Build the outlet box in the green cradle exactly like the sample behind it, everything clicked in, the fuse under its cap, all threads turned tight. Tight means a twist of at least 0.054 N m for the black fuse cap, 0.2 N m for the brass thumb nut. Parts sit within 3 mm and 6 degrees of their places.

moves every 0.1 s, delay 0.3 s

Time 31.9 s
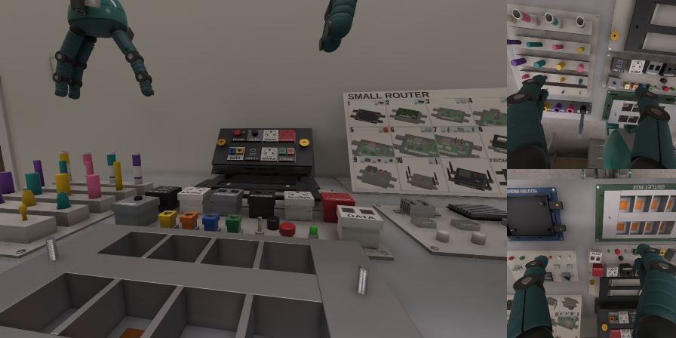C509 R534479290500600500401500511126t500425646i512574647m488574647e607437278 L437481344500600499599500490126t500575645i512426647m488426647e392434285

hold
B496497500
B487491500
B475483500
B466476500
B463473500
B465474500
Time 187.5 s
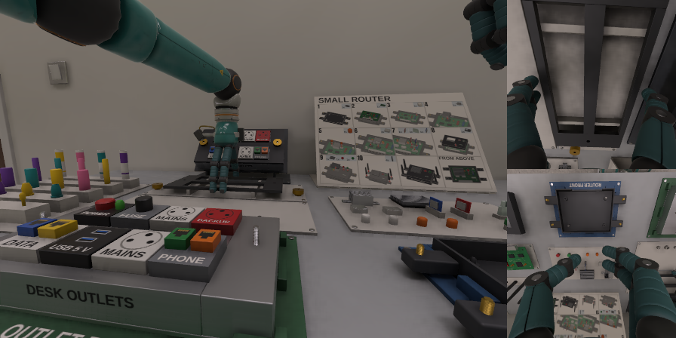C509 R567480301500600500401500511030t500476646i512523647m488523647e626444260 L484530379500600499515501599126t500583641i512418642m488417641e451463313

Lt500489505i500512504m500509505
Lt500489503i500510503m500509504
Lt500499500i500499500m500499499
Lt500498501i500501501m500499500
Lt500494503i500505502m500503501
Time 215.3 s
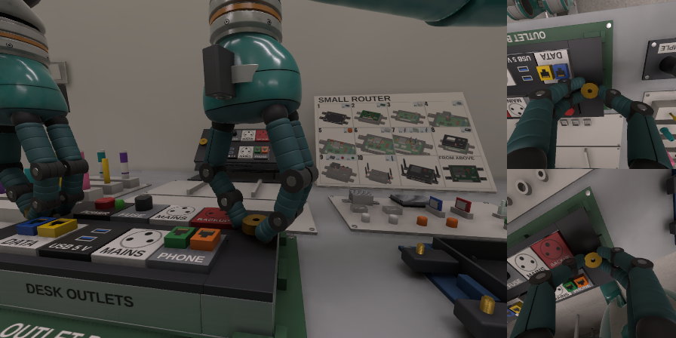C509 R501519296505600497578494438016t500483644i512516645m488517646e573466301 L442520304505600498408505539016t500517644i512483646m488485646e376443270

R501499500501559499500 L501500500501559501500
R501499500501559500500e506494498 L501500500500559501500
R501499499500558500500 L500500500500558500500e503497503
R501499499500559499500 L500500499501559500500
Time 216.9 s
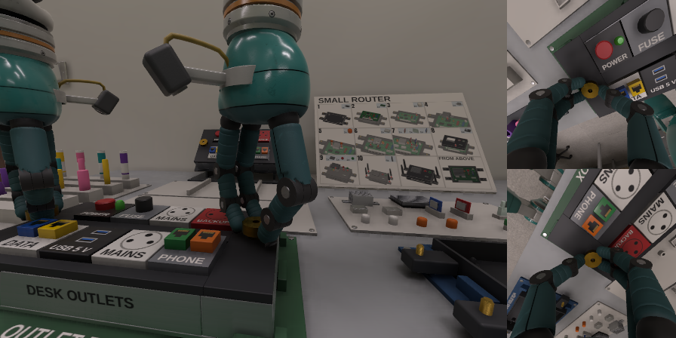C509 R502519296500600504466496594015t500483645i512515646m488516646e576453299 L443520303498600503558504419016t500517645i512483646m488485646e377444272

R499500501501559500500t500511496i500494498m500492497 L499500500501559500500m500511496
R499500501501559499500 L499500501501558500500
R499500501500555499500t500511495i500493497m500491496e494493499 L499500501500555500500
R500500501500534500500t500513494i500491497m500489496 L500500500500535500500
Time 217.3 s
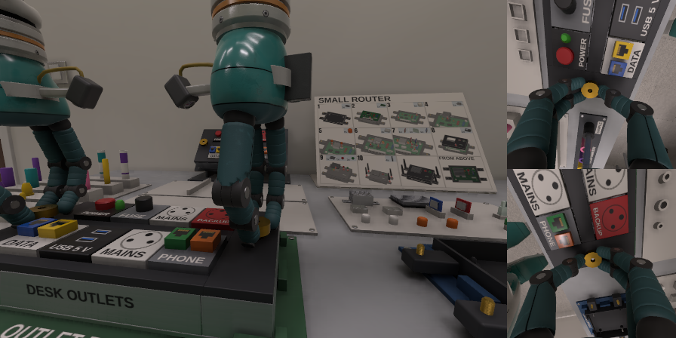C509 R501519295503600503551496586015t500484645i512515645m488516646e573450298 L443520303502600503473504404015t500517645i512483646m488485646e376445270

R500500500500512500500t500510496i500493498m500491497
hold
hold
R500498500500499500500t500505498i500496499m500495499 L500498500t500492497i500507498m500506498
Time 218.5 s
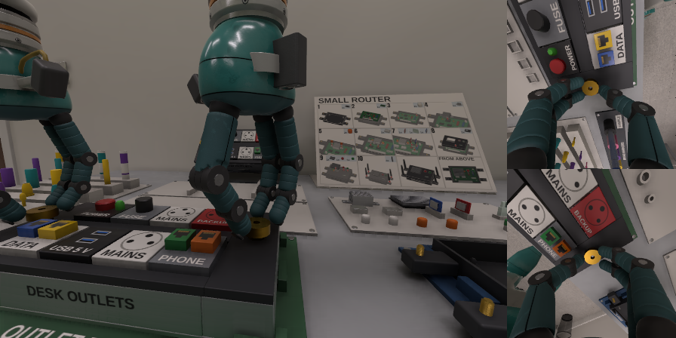C509 R501517296503600504546495589021t500481645i512518646m488520647e574450298 L443518303502600503480504402021t500519645i512480646m488482646e376445270

R501500500500441501500t500498501i500502500m500501500 L501500501499441500500t500501501i500499500
R501500501499441500500m500501500 L500500501500441500500t500501501m500499500e504498505
R501500502499441500500t500499500 L500500501500441500500
R500500501500441501500e504507500 L501500501500441500500t500501500e504496504
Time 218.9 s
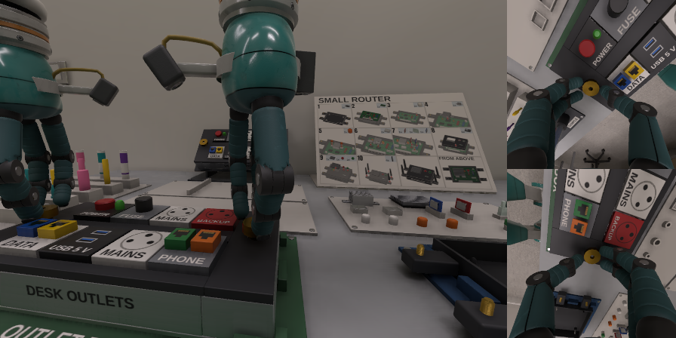C509 R502517295499600504460496591025t500479645i512520646m488521647e577454299 L443518303498600503563503422024t500521645i512480646m488480646e378443273

R501501501500441501500 L501500501500440500500
R500500501500441500500 L500499502500441500500
R500500502500441500500 L499500501499441499500e501497499
R499500502499441500500 L499501501499441499500
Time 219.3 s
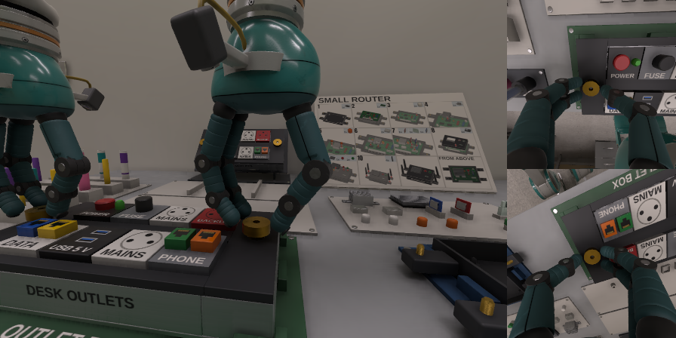C509 R502517296497600501403497526026t500478645i512521646m488521647e579458299 L444518304496600500600504501026t500522646i512479646m488479646e380442275

R499500501499441500500e495506502 L499500501500441500500
R499500500500441501500 L499500501500441500500
R499500501500441501500 L499500500500441500500
R499500501500441501500e494504502 L499500500499442500500e497499496
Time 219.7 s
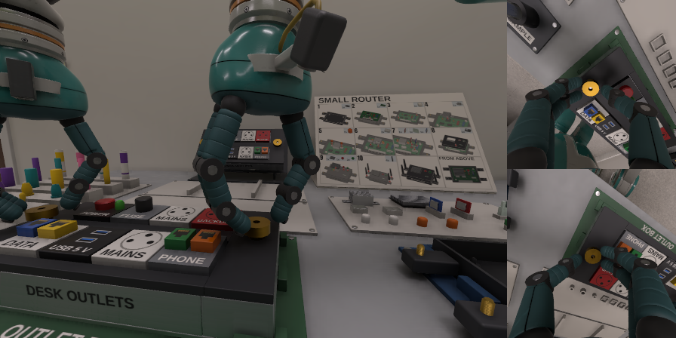C509 R502517297498600497420496440027t500477645i512521646m488521647e578462300 L443518304498600496561504579027t500523645i512479646m488479646e379442274

R498500500500442500500 L499500500499442500500
R499500499500441500500 L499500500500441500500
R499501499499441500500 L498500499500441500500e496500493
R499500500499441501500 L499500499499441500500
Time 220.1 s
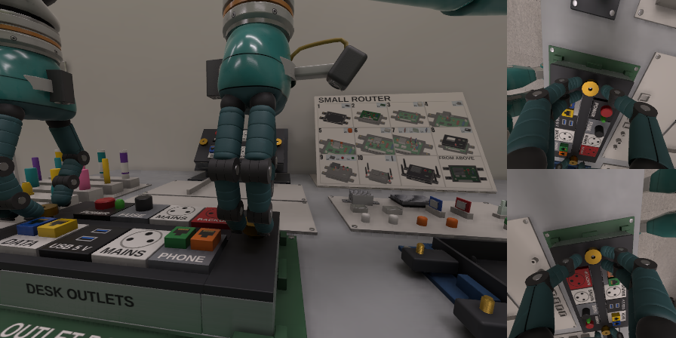C509 R502517297500600495485495401027t500477645i512521646m488521647e576464300 L443518304501600495488505599027t500523645i512479646m488479646e378442273

R499500499500441501500e495503501 L500500499499441500500
R500504499500441501500 L500502499500442500500
R499507499500445500500t500504500i500497500m500496500 L500503499500446500500
R499505499500467500500t500511500i500490500m500489500e498501500 L500504499500467499500t500495498i500503499m500504499
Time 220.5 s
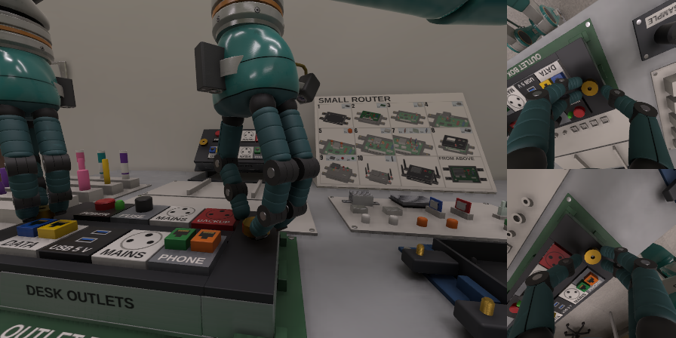C509 R501517296505600496576494435027t500477645i512521646m488521647e573467301 L443518304504600497409505542027t500523645i512479646m488479646e377443270

Rt500504499i500497500m500496499 L500504500t500497500i500503500m500503500
Rt500509496i500493497m500492497 L499502500500499500500t500490500i500510500m500510500
Rt500516492i500488494m500487494 Lt500497500i500502500m500502500
Rt500517492i500487494 L500500500t500491496i500506497m500507497
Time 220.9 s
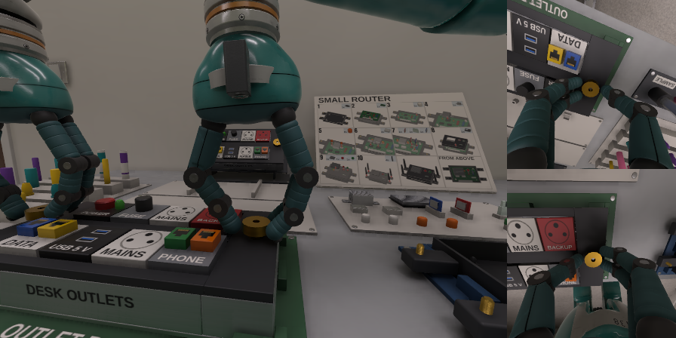C509 R501519296506600499599494491020t500481645i512518646m488518647e572468301 L443520304505600500402505482025t500522645i512479646m488479646e376443269

Rt500517493i500487496m500486495 Lt500485492i500511495m500512494
Ri500487496
R500499500500505500500 L500499500500504500500t500483493i500513496m500514495
R500499501500525500500 L500499501500525500500
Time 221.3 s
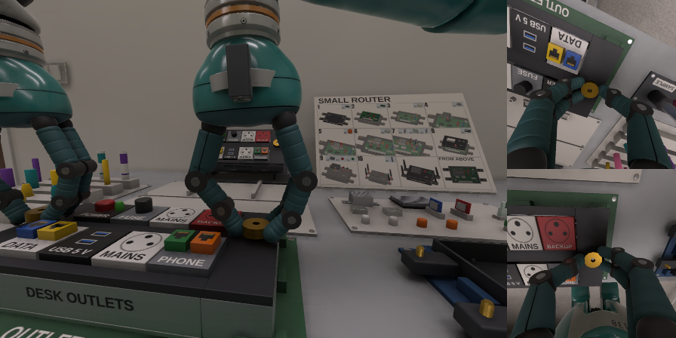C509 R501519296506600499600494492016t500483644i512516645m488517646e572468301 L442520304505600500402505481018t500518645i512482646m488483647e376444269

R500499501500547500500 L501499501500547500500
R501499501500557500500 L501499501500557500500e504497504
R501500501501559499500e505494499 L501500501501559500500
R501499501501559499500 L501499501501559500500
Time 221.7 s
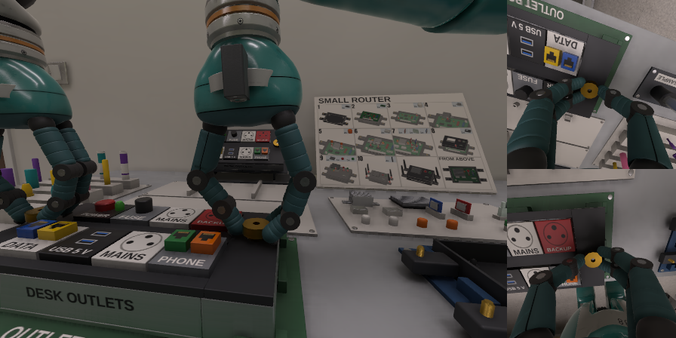C509 R501519296506600498594494466016t500483644i512516646m488517646e573468301 L442521304505600499400505507015t500516644i512484646m488484646e376444270

R501499500500558500500 L501500500501558500500
R501500500500558500500 L501500500501558500500
R501500500500559499500e505495499 L501500500501560501500
R501499499500559499500 L501500500501559501500e504498505
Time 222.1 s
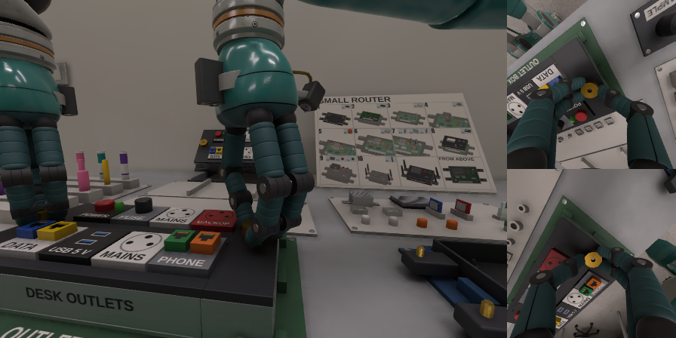C509 R502520296504600496543495410016t500483645i512516646m488517646e574467300 L443521304503600496434505575015t500516644i512484646m488484646e378442271

R501499499501559499500 L500499499500559500500
R500500499501559499500 L500500499500559500500
R500500500500559500500e505492498 L500500499501559500500
R500499499500559500500 L500500499501559500500
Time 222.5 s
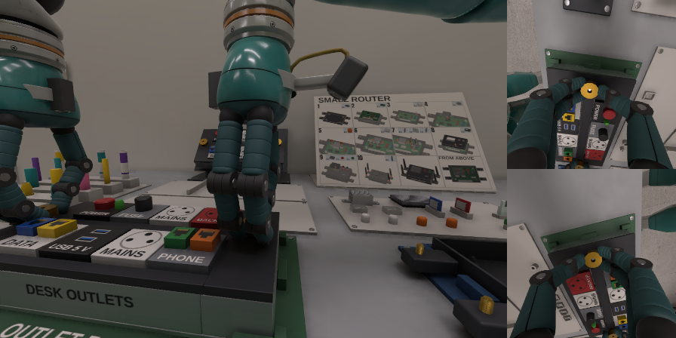C509 R502519296499600496447496415016t500483645i512516646m488517646e578464300 L443520304499600496528505596015t500516644i512484646m488484646e379442274

R500500499501559499500 L500500500500558500500e501499500
R500500499501559499500 L500500500500559500500
R499499499500559500500 L499499499501559500500
R499500500500559500500e497491499 L499500499501559500500e496500495
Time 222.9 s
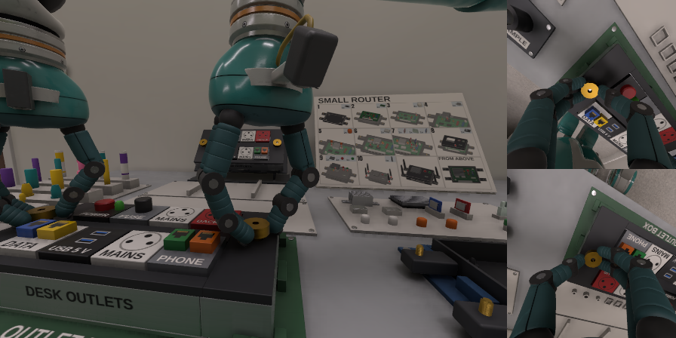C509 R502519296497600499401497488016t500483645i512516646m488517646e579461299 L443520304497600498592504538015t500516644i512484646m488484646e380442275

R499500500500559499500 L499500500501559500500
R499500500500559499500 L499500500500558500500
R499500500500559499500 L499500500500559500500
R499500500501559499500e494489500 L499500500501559500500
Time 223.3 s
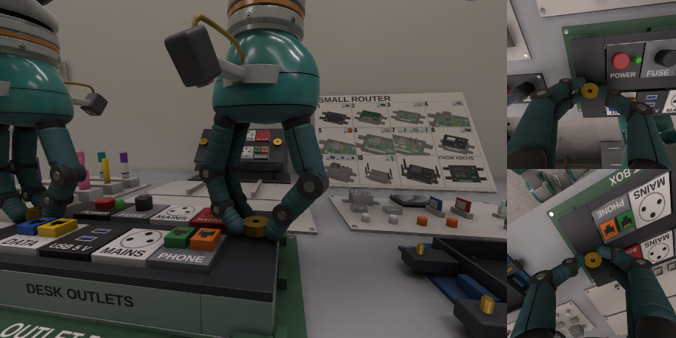C509 R502519296498600503428497570016t500483645i512516646m488517646e578458299 L443520303497600502587504452015t500516645i512484646m488485646e378443274

R499500500501559499500 L499500500501559500500
R499500500500559500500t500515494i500490496m500487495 L499500500500559500500e497500495
R499500501500559500500t500514495i500491497m500488496 L499500501500559500500
R499500501500559499500t500511495i500492497m500490496 L499500501501559500500
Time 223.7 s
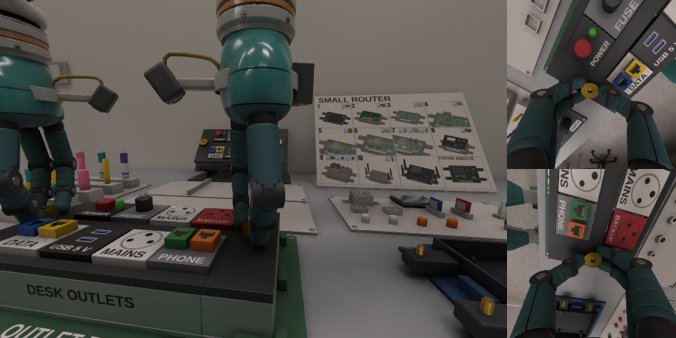C509 R502519296502600504510495599016t500483645i512515646m488517646e575454299 L443520303500600504518504402015t500516645i512484646m488485646e376445271

R500500501500554499500t500512495e496493499 L499500501501555500500
R500500500501533500500 L500500501500534500500
R500500500501512500500 L500500500500512500500
hold
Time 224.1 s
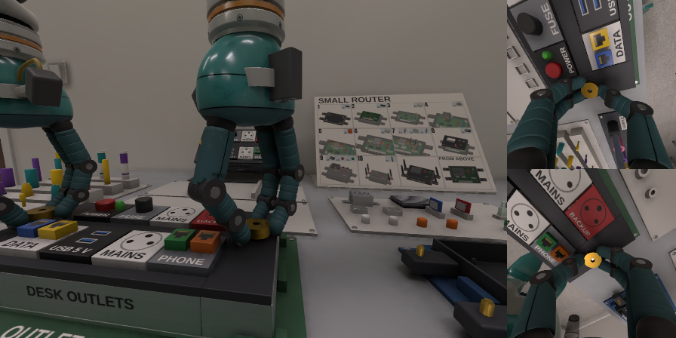C509 R501519296505600502583495555016t500483645i512516646m488517646e572452299 L442521303504600503435504424015t500516644i512484646m488485646e375446269

hold
R500498500500499500500t500509497i500494498m500492498 L500498500500499500500t500488495i500510496m500509497
R500496500500494500500t500503499i500498499m500497499 L501496500500494500500t500496499i500503499m500503499
R501494499500475500500t500499500i500501500m500501500 L501494500500475500500t500501500i500499500m500499500
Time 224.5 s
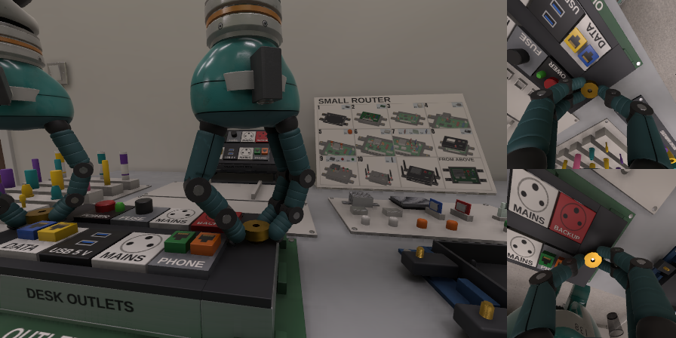C509 R501520296505600502593494538016t500483645i512516646m488517646e572452299 L442521303504600502421504439015t500516644i512484646m488484646e375446269

R501493499500454501500t500498500i500502500m500502500 L501494499500454500500t500502500i500498500m500498500
R501496499499444501500t500497500i500502500m500503500 L501496499500444500500t500503500i500497500m500497500
R501499499499442500500t500498500i500503500m500503500e505506500 L501499499500442500500e504496503
R501500500500442500500t500498500i500503500m500503500 L501500500500442500500t500501500
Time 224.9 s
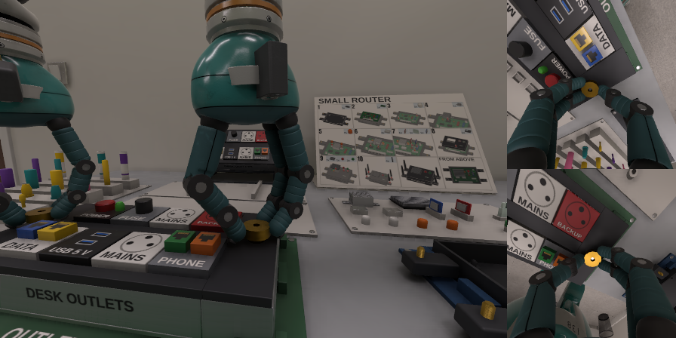C509 R501518296505600503579495561019t500481645i512517646m488517646e574452299 L443520303503600502440504420018t500518645i512483646m488484646e375446269

R501500500500441501500 L501500500499441500500t500501500i500498500m500498500
R501500500499441501500t500499500i500502500 L501500500499441500500t500502500m500498500e505496506
R501500501499441500500t500499500e506506500 L502500501500441500500
R501500501500441500500 L501500501500441500500
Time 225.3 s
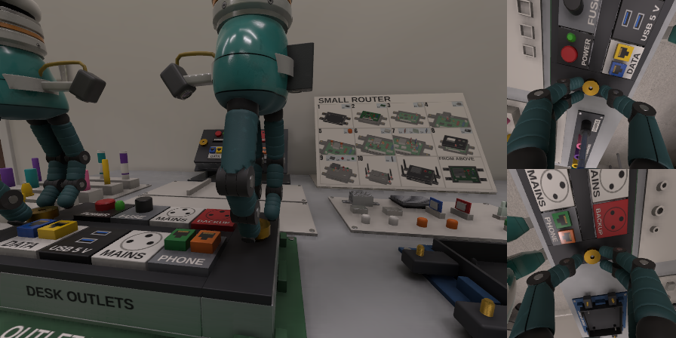C509 R502517296501600504503496600024t500479645i512520646m488521647e576456299 L443518303500600504524504403022t500520645i512481646m488481646e377444271

R501500501500441501500 L500500501500441499500i500499500m500499500
R501500501500441501500 L500500501500441499500e503495502
R500500501500442500500 L500500501499441500500
R500500501500442500500 L500500502499441500500
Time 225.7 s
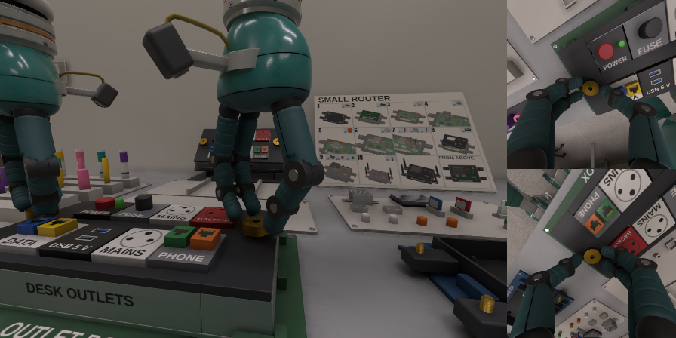C509 R502516296498600503432497573026t500478645i512521646m488521647e578457299 L443518304497600502585504448026t500522645i512479646m488479646e379442273

R500501501499441500500e499506501 L499501501499441500500
R499500501499441500500 L499500500500442500500
R499500501500441501500 L499500501500441500500e500498498
R499500501500441501500 L499500501500441500500
